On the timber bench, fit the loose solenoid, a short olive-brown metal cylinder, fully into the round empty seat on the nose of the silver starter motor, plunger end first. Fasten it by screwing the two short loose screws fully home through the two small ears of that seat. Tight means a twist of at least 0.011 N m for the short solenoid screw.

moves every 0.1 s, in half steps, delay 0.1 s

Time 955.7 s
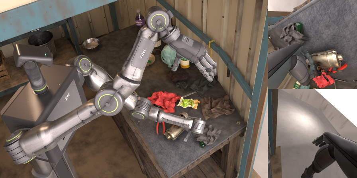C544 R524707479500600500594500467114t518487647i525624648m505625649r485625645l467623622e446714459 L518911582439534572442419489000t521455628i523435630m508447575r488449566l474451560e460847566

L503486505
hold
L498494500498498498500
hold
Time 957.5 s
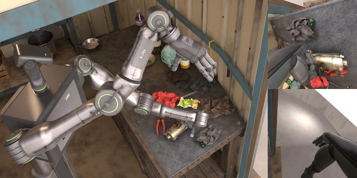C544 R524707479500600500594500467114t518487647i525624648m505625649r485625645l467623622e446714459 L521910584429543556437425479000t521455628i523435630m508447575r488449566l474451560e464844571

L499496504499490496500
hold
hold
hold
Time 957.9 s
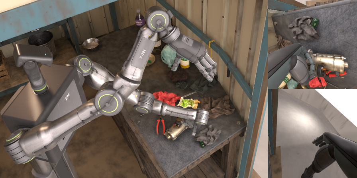C544 R524707479500600500594500467114t518487647i525624648m505625649r485625645l467623622e446714459 L521910584428545553437426476000t521455628i523435630m508447575r488449566l474451560e465843571

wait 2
L496496501
hold
L496498501
L496498501
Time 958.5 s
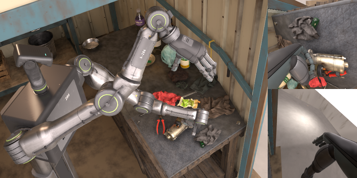C544 R524707479500600500594500467114t518487647i525624648m505625649r485625645l467623622e446714459 L521910585428545553437426476000t521455628i523435630m508447575r488449566l474451560e465843572

L495500503
hold
L495500503
L498500502
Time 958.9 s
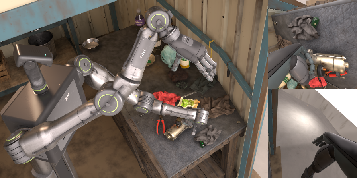C544 R524707479500600500594500467114t518487647i525624648m505625649r485625645l467623622e446714459 L521910585428545553437426476000t521455628i523435630m508447575r488449566l474451560e464843572

L500500502
hold
L500498500
hold
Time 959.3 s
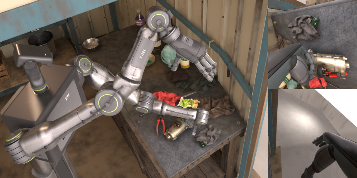C544 R524707479500600500594500467114t518487647i525624648m505625649r485625645l467623622e446714459 L521911586428545553437426476000t521455628i523435630m508447575r488449566l474451560e465842572

L498498502
L498498502
hold
L498498500
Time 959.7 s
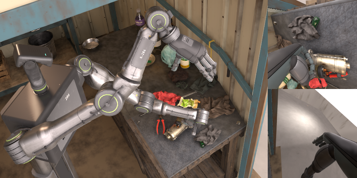C544 R524707479500600500594500467114t518487647i525624648m505625649r485625645l467623622e446714459 L521911586428545553437426476000t522455628i523435630m508447575r488449566l474451560e465842572

hold
hold
hold
L496496499498498500500
L496494499496498501500
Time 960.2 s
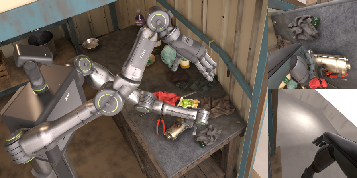C544 R524707479500600500594500467114t518487647i525624648m505625649r485625645l467623622e446714459 L522911586428545553437426476000t522455628i523435630m508447575r488449566l474451560e466842572

L496492499491498503500
L496492499490500502500
L496492501489500504500
L494492501487500504500
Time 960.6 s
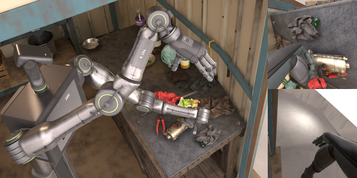C544 R524707479500600500594500467114t518487647i525624648m505625649r485625645l467623622e446714459 L522911586427546550438424479000t521455628i523435630m508447575r488449566l474451560e466841573

L496492501487498504500
L496492501487498504500
L497492504487498504500
L497492504489500504500
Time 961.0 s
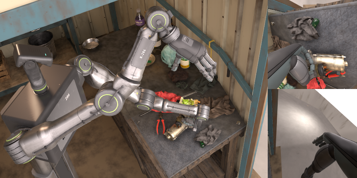C544 R524707479500600500594500467114t518487647i525624648m505625649r485625645l467623622e446714459 L521910586425547547440421484000t521455628i523435630m508447575r488449566l474451560e467840576

L498494502490500502500
L498494502491500503500
hold
hold
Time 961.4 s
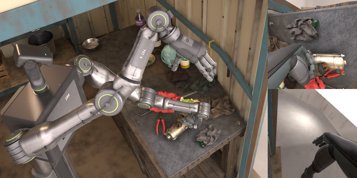C544 R524707479500600500594500467114t518487647i525624648m505625649r485625645l467623622e446714459 L521910586424548544442419489000t521455628i523435630m508447575r488449566l474451560e468839578

hold
hold
hold
L496496499496496497500
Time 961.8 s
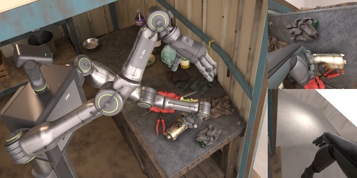C544 R524707479500600500594500467114t518487647i525624648m505625649r485625645l467623622e446714459 L521910586424548543442419489000t521455628i523435630m508447575r488449566l474451560e468839578

L496496499494492497500
L494496499490490497500
L494496499488488496500
L494496499487486494500
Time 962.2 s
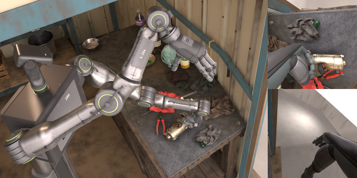C544 R524707479500600500594500467114t518487647i525624648m505625649r485625645l467623622e446714459 L521910586423552538441420490000t521455628i523435630m508447575r488449566l474451560e467839580

L494496501485486494500
L496494501487486494500
L496496501488490496500
L496496499492492497500
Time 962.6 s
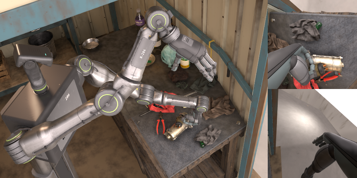C544 R524707479500600500594500467114t518487647i525624648m505625649r485625645l467623622e446714459 L521910586422557528439421492000t521455628i523435630m508447575r488449566l474451560e466840585

hold
L496496499
hold
hold
hold
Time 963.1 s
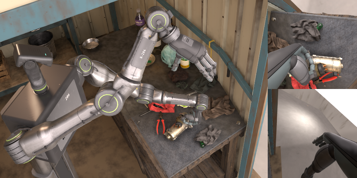C544 R524707479500600500594500467114t518487647i525624648m505625649r485625645l467623622e446714458 L521910586422558525439421492000t521455628i523435630m508447575r488449566l474451560e465840586

L498496500
L498496502
hold
L497496504
hold
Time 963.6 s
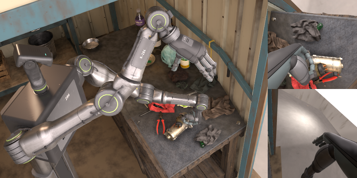C544 R524707479500600500594500467114t518487647i525624648m505625649r485625645l467623622e446714459 L521910586422558525439421492000t521455628i523435630m508447575r488449566l474451560e465840586

L497496504
hold
hold
hold
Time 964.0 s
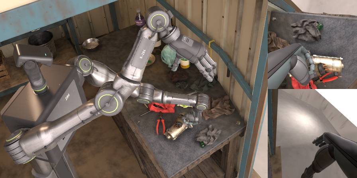C544 R524707479500600500594500467114t518487647i525624648m505625649r485625645l467623622e446714459 L521910586422558525439421492000t522455628i523435630m508447575r488449566l474451560e466840586

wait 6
L496496499
L494496497
hold
L496494497
hold
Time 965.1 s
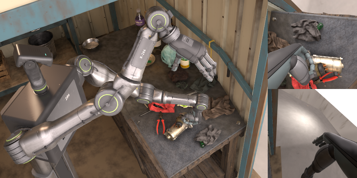C544 R524707479500600500594500467114t518487647i525624648m505625649r485625645l467623622e446714459 L521910586422558525439421492000t522455628i523435630m508447575r488449566l474451560e465840586

hold
L498496500
L498496502
hold
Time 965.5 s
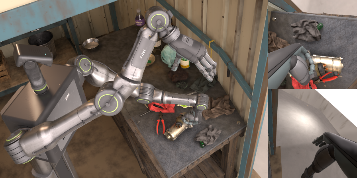C544 R524707479500600500594500467114t518487647i525624648m505625649r485625645l467623622e446714459 L521909586422558525439421492000t522455628i523435630m508447575r488449566l474451560e466840586

L498496502
L497496504
hold
hold
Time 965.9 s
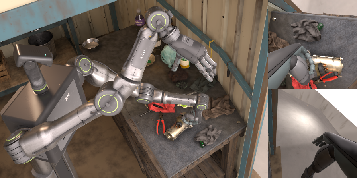C544 R524707479500600500594500467114t518487647i525624648m505625649r485625645l467623622e446714458 L522909587422558525439421492000t522455628i523435630m508447575r488449566l474451560e466839586

hold
hold
hold
L496496499
L496496497
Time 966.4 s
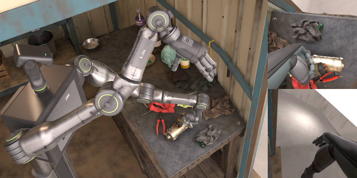C544 R524707479500600500594500467114t518487647i525624648m505625649r485625645l467623622e446714459 L522909587422558525439421492000t522455628i523435630m508447575r488449566l474451560e466839586

hold
hold
L496496497
L496498497
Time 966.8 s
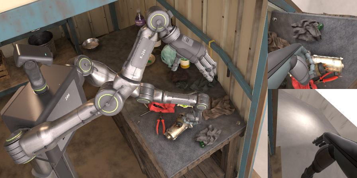C544 R524707479500600500594500467114t518487647i525624648m505625649r485625645l467623622e446714459 L522909587422558525439421492000t522455628i523435630m508447575r488449566l474451560e466839586

hold
hold
hold
hold
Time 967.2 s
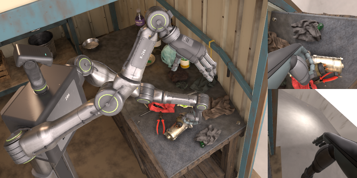C544 R524707479500600500594500467114t518487647i525624648m505625649r485625645l467623622e446714459 L522910586422558525439421492000t521455628i523435630m508447575r488449566l474451560e466839586

L498496498
hold
hold
L498498500
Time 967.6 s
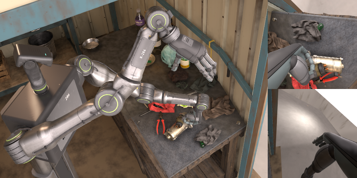C544 R524707479500600500594500467114t518487647i525624648m505625649r485625645l467623622e446714459 L522910586422558525439421492000t521455628i523435630m508447575r488449566l474451560e466839586

hold
L496496501
L496496501
L496496501
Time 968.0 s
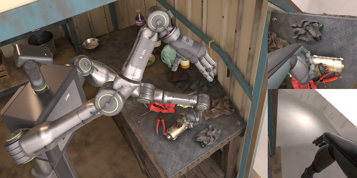C544 R524707479500600500594500467114t518487647i525624648m505625649r485625645l467623622e446714458 L522910586422558525439421492000t521455628i523435630m508447575r488449566l474451560e466839586

hold
hold
hold
hold
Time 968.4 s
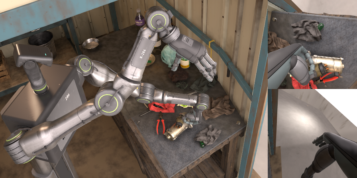C544 R524707479500600500594500467114t518487647i525624648m505625649r485625645l467623622e446714458 L522910587422558525439421492000t521455628i523435630m508447575r488449566l474451560e466839586

hold
L496496499498502502500t501494497i501507496l500500501
L496494499496506501500t501492496i501508495
L496494501492508501500
L496494501490510500500
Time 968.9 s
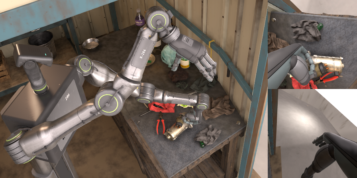C544 R524707479500600500594500467114t518487647i525624648m505625649r485625645l467623622e446714459 L522909587422558526439421495000t522455628i522435630m508447575r488449567l474450561e466839586

L496494499491510503500l501500500
L496496497493512505500
L497496495495514507500
L495496495495516507500
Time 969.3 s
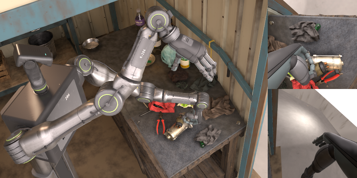C544 R524707479500600500594500467114t518487647i525624648m505625649r485625645l467623622e446714459 L522909587423557529441419503000t522455628i522435630m508447575r488449567l474450561e467838587

L495496495495516507500
L494496497495516507500
L494496497495516505500
L494496497495514505500
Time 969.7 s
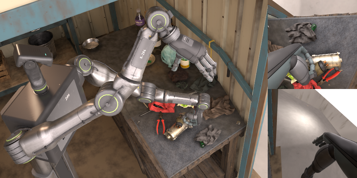C544 R524707479500600500594500467114t518487647i525624648m505625649r485625645l467623622e446714458 L522909587423554534446417511000t522455628i522435630m508447575r488449567l474450561e468837585

L494498497495512505500
L496496497497510506500
hold
hold
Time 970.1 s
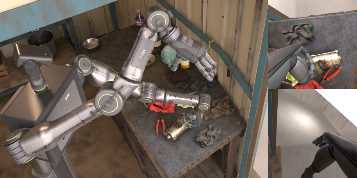C544 R524707479500600500594500467114t518487647i525624648m505625649r485625645l467623622e446714458 L521909587424553538449415516000t522455628i522435630m508447575r488449567l474450561e470836584

hold
L496496499
hold
hold
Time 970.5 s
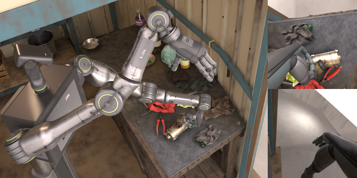C544 R524707479500600500594500467114t518487647i525624648m505625649r485625645l467623622e446714459 L521909587424553538449415516000t522455628i522435630m508447575r488449567l474450561e470836584

L496496499498502500500
L496496499496502497500
L496494501494504497500
L496494501492504497500
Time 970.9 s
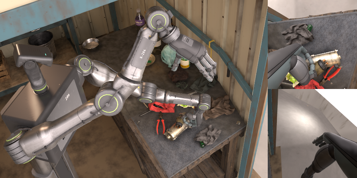C544 R524707479500600500594500467114t518487647i525624648m505625649r485625645l467623622e446714459 L522909587425554538449416518000t522455628i522435630m508447575r488449567l474450561e469837585

L495494503490504498500
L498494502490504498500
L496496501490506498500
L494498499492508501500
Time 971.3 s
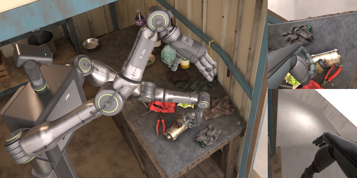C544 R524707479500600500594500467114t518487647i525624648m505625649r485625645l467623622e446714459 L522909587426557537448418524000t522455628i522435630m508447575r488449567l474450561e468837587

L494498499493510503500
L492498499493510503500
L492500501493512503500
L492500501495512503500
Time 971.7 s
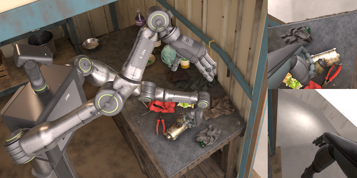C544 R524707479500600500594500467114t518487647i525624648m505625649r485625645l467623622e446714458 L521909587428557539451418530000t522455628i522435629m508447575r488449567l474450561e468837587

L492500501495510503500
L492500501495508503500
L492500501498506502500
hold
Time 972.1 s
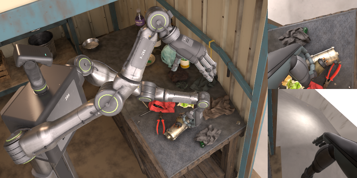C544 R524707479500600500594500467114t518487647i525624648m505625649r485625645l467623622e446714459 L521909587429557541454418535000t522455628i522435629m508447575r488449567l474450561e468837587

L492500501500502500500
hold
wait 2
L492500501500502500500
L492502501500504500500
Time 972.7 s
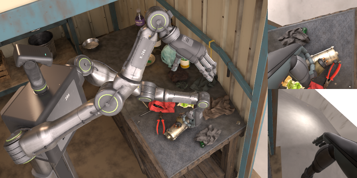C544 R524707479500600500594500467114t518487647i525624648m505625649r485625645l467623622e446714459 L521909587429557542455418535000t522455628i522435629m508447575r488449567l474450561e468837587

L490502500500506500500
L490502500500508502500
L490502502500508502500
L490502500500508502500
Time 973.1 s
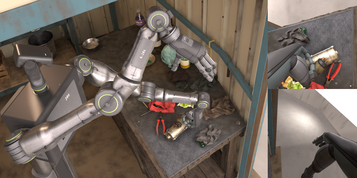C544 R524707479500600500594500467114t518487647i525624648m505625649r485625645l467623622e446714459 L521909587430557544456418537000t522455628i522436629m508447575r488449567l474450561e468837586

L488504500500508502500
L488504500500508502500
L488504500500508502500
L488504500500508502500
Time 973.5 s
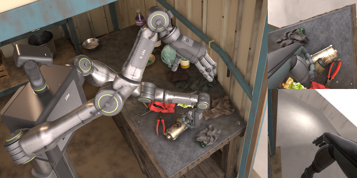C544 R524707479500600500594500467114t518487647i525624648m505625649r485625645l467623622e446714459 L521909588432556547459418539000t522455628i522436629m508447575r488449567l474450561e468838586

L496496499500500500500
L498498500500500500500
hold
L496498499
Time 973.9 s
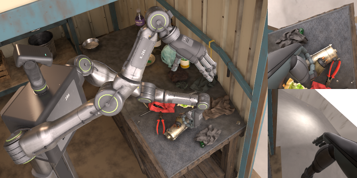C544 R524707479500600500594500467114t518487647i525624648m505625649r485625645l467623622e446714459 L521909588432556548460417540000t522455628i522436629m508447575r488449567l474450561e468837586

hold
Lt499492496
hold
L496498499500502500500
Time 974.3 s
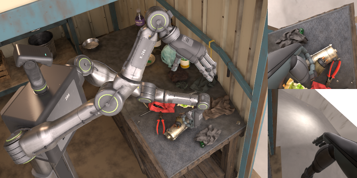C544 R524707479500600500594500467114t518487647i525624648m505625649r485625645l467623622e446714459 L521909588432556548460417540000t522455628i522436629m508447575r488449567l474450561e468837586

L496500499498504498500
L494498501497504495500
L492496501495502493500
L490494502495502491500
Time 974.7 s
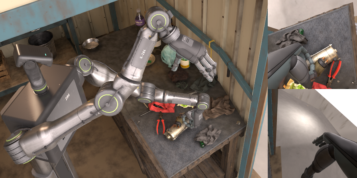C544 R524707479500600500594500467114t518487647i525624648m505625649r485625645l467623622e446714459 L521909587434558549459419542000t522455628i522436629m508447575r488449567l474450561e467839587

L490496502495500491500
L491496503495500491500
L491496503495500491500
L492496501495500491500
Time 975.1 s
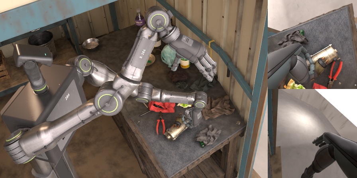C544 R523707479500600500594500467114t518487647i525624648m505625649r485625645l467623622e446714459 L520909588438562547455422544000t522455628i522436629m508447575r488449567l474450561e463841590

L492496501495502491500
L491496503495502493500
L491496503493500493500
L490496502493500491500
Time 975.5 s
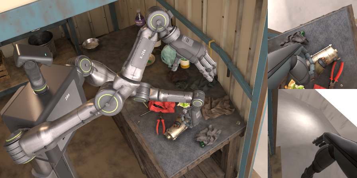C544 R524707479500600500594500467114t518487647i525624648m505625649r485625645l467623622e446714459 L520909588441566546452425547000t522455628i522436629m508447575r488449567l474450561e460843594

L490496502495500491500
L490496500495500491500
L492498501
hold
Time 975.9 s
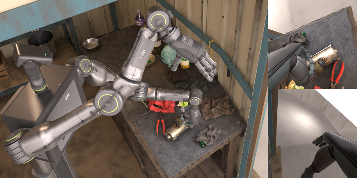C544 R523707479500600500594500467114t518487647i525624648m505625649r485625645l467623622e446714459 L519908588444570544449429549000t521455627i522435629m508447575r488449567l474450561e456845597

hold
hold
hold
hold
hold
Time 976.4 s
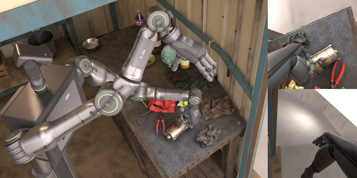C544 R524707479500600500594500467114t518487647i525624648m505625649r485625645l467623622e446714459 L519908588444571544449429549000t521455627i522436629m508447575r488449567l474450561e456845597

hold
L494500501498500498500
L494498501495502493500
L491496503493502491500
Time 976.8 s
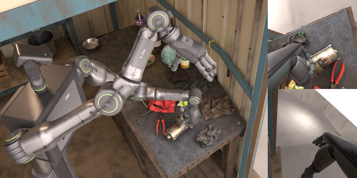C544 R524707479500600500594500467114t518487647i525624648m505625649r485625645l467623622e446714459 L519908588445571543448430549000t521455627i522436629m508447575r488449567l474450561e456845598

L491496503493500491500
L491496505493500491500
L491496503493500491500
L491498503493500491500
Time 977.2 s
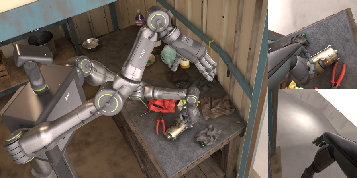C544 R523707479500600500594500467114t518487647i525624648m505625649r485625645l467623622e446714459 L519908588449576541445435552000t521455627i522435629m508447575r488449567l474450561e452847602

L491496503493500491500
L491496503493500491500
L491496503493500491500
hold
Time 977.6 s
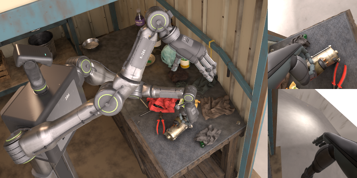C544 R524707479500600500594500467114t518487647i525624648m505625649r485625645l467623622e446714459 L518908588453580538442440555000t521455627i522435629m508447575r488449567l474450561e449848605

hold
hold
hold
hold
